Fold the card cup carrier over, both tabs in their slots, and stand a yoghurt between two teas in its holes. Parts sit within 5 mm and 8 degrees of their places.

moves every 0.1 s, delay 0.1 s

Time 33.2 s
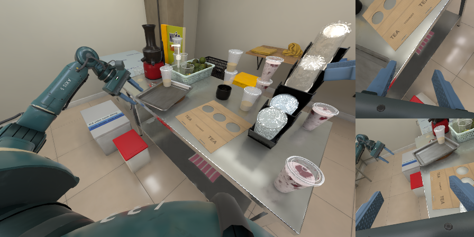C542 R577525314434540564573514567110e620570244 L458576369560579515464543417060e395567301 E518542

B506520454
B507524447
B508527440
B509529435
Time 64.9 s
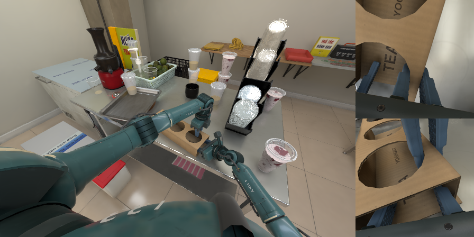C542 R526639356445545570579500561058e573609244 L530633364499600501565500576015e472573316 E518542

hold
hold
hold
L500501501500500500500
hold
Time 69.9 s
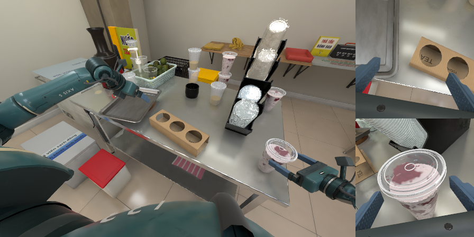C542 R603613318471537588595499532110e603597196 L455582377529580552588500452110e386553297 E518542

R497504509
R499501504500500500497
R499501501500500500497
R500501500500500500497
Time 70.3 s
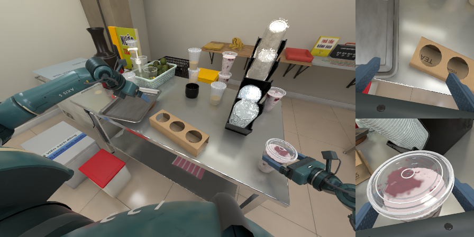C542 R601615323470537588595500532104e602599201 L455582377529580552588500452110e386553297 E518542

R500500500500500500497
R500500500500500500497
R500500500500500500497
R500500500500500500497
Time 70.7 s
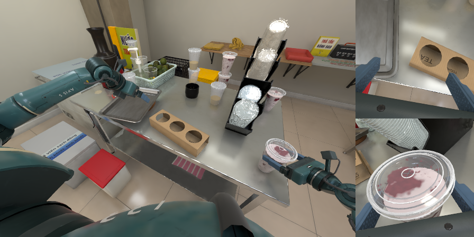C542 R601615323470537588595500532098e602599201 L455582377529580552588500452110e386553297 E518542

R500500500500500500497
R500500500500500500497
R500500500500500500497
R500500500500500500497
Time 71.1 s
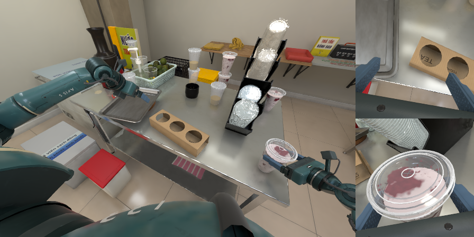C542 R601615323470537588595500532094e602599201 L455582377529580552588500452110e386553297 E518542

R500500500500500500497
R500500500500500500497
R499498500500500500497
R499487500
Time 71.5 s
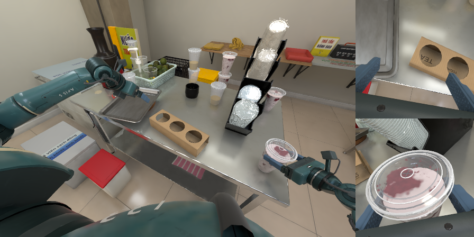C542 R601615323470537588595500532088e602599201 L455582377529580552588500452110e386553297 E518542

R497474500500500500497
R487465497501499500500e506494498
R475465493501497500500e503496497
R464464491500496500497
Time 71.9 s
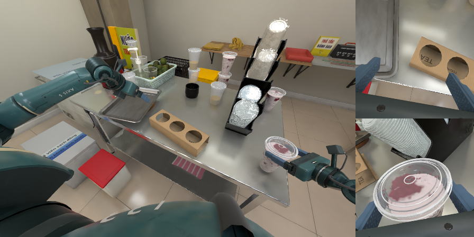C542 R598607322470537588595500533094e604597200 L455582377529580552588500452110e386553297 E518542

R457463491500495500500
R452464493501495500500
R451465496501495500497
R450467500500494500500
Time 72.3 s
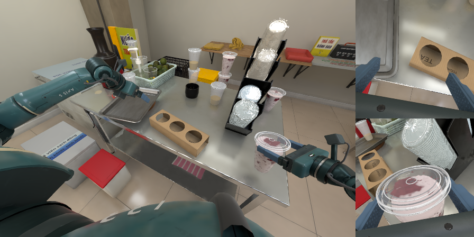C542 R580591319464538586592500538092e605597201 L455582377529580552588500452110e386553297 E518542

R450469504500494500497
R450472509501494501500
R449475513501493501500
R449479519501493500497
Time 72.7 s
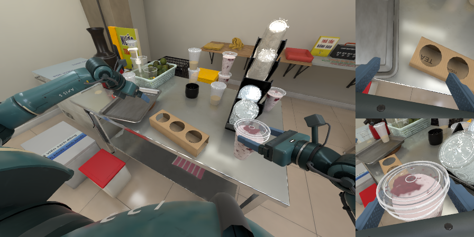C542 R555577322456538582588500547092e601601223 L455582377529580552588500452110e386553297 E518542

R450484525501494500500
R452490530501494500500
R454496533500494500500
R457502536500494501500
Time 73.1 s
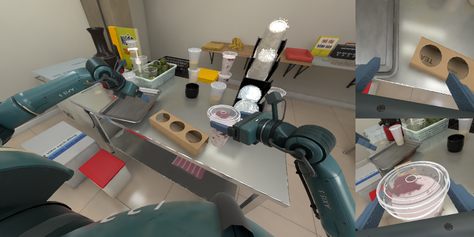C542 R536571332450538578584500554092e593601241 L455582377529580552588500452110e386553297 E518542

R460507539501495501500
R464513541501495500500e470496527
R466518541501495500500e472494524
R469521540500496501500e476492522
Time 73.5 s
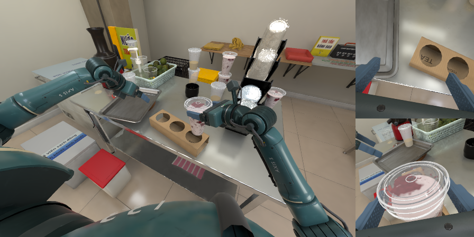C542 R516576352443538572578500562092e577598260 L455582377529580552588500452110e386553297 E518542

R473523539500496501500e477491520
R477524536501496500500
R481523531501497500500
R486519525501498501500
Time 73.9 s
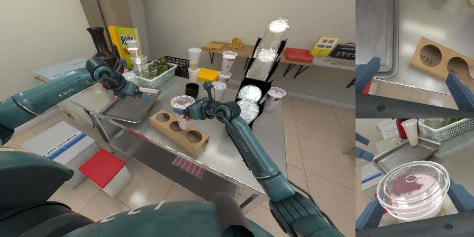C542 R503586368438538568574500567092e568593269 L455582377529580552588500452110e386553297 E518542

R490515519
R496508510
R500502503500500500500
hold
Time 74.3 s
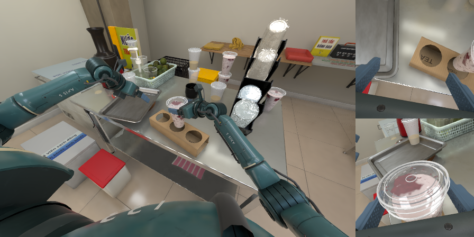C542 R499591375437538567573500569092e564591271 L455582377529580552588500452110e386553297 E518542

hold
R501500500
hold
hold
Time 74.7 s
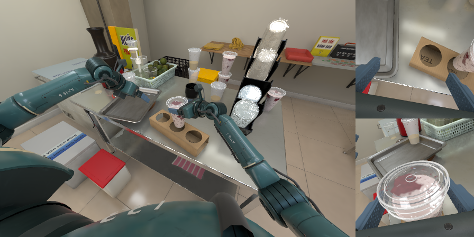C542 R499591375437538567573500569092e564590272 L455582377529580552588500452110e386553297 E518542

R500499499501500501500
hold
hold
R501498500
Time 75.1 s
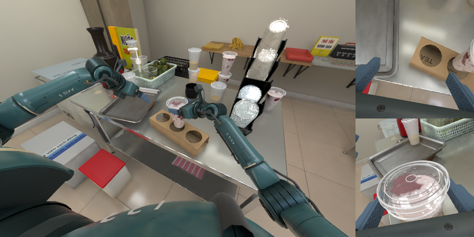C542 R499591375436538567573500569092e564591271 L455582377529580552588500452110e386553297 E518542

hold
hold
hold
hold
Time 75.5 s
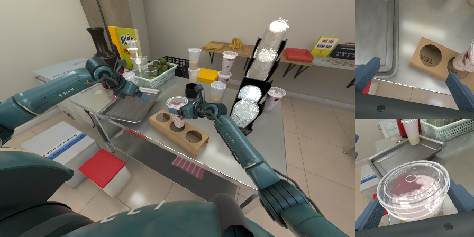C542 R499591375436538567573500569092e564591272 L455582377529580552588500452110e386553297 E518542

hold
hold
hold
hold
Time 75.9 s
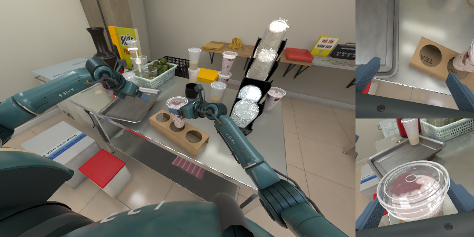C542 R499591375436538567573500569092e565591272 L455582377529580552588500452110e386553297 E518542

hold
hold
R500501501
R500510507
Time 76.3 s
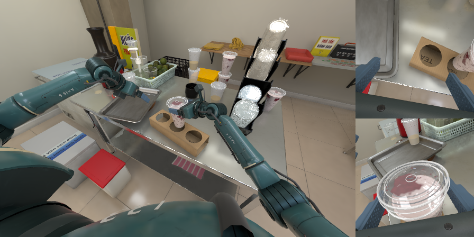C542 R499591375436538567573500569092e565591272 L455582377529580552588500452110e386553297 E518542

R500523512
R502541510499500499497
R502550505498500499497
R501540501499501499500
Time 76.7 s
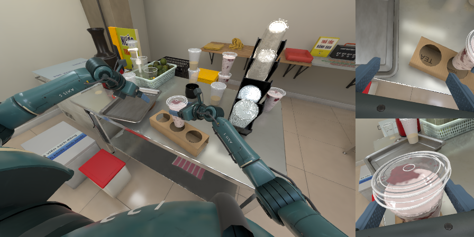C542 R499599379436537567572500569089e562590273 L455582378529580552588500452110e386553298 E518542

R500527499500501499497
R500512500
R501506500499500500497
hold
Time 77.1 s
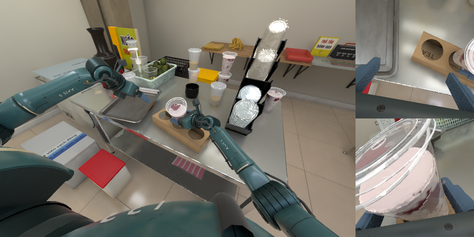C542 R499611379436537568573499569085e560592271 L455582378529580552588500452110e386553298 E518542

R501504500498500500497
hold
R500504500498500500497
hold
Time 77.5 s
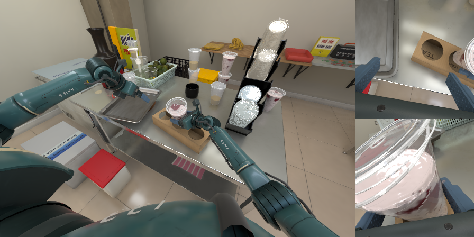C542 R499611379436537568573499569082e560592271 L455582378529580552588500452110e386553298 E518542

R500503499498500501497
hold
R500503500499500501497
hold
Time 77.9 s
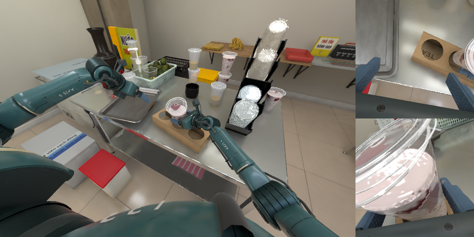C542 R499611379437537568573498569081e560592271 L455582378529580552588500452110e386553297 E518542

R500500500500500500497
hold
R500500500499500501497
hold
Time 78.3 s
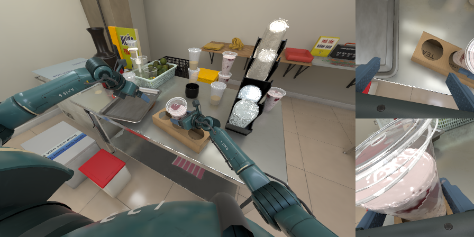C542 R499611379437537568573497569080e560592271 L455582377529580552588500452110e386553297 E518542

hold
hold
hold
hold
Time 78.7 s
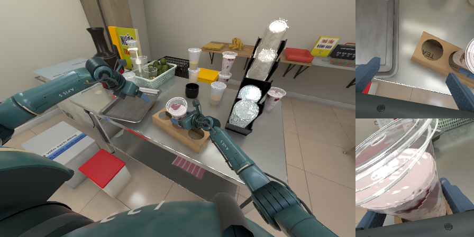C542 R499611379437537568573498569080e560592271 L455582378529580552588500452110e386553297 E518542

hold
hold
hold
hold
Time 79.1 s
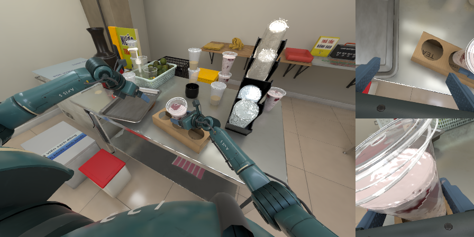C542 R499611379437537568573498569080e560592271 L455582378529580552588500452110e386553297 E518542

hold
hold
hold
hold
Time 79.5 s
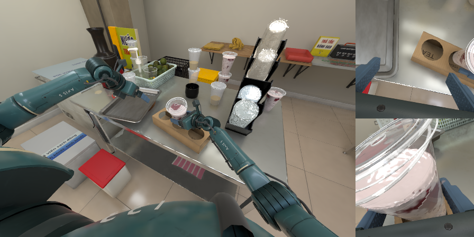C542 R499611379437537568573498569080e560592271 L455582377529580552588500452110e386553297 E518542

hold
hold
hold
hold
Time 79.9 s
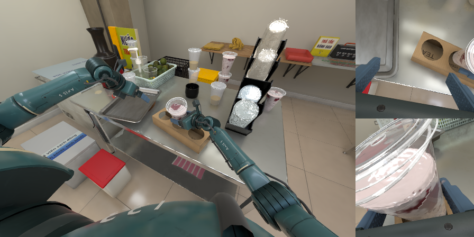C542 R499611379437537568573498569080e560592271 L455582377529580552588500452110e386553297 E518542

R500499500500500500497
R499496501500500500497
hold
hold
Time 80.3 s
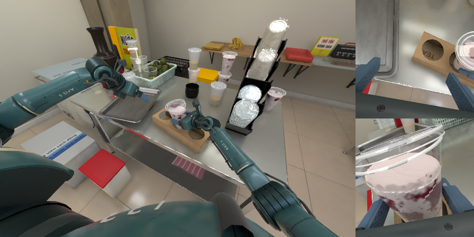C542 R499612379437538568573498569078e560592271 L455582377529580552588500452110e386553297 E518542

R500497500501500501497
hold
R500499499500500500497
hold
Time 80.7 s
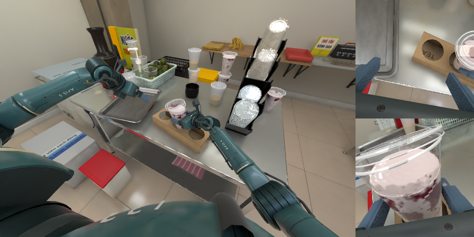C542 R499611379437537568573499569077e560592271 L455582377529580552588500452110e386553297 E518542

hold
hold
hold
hold
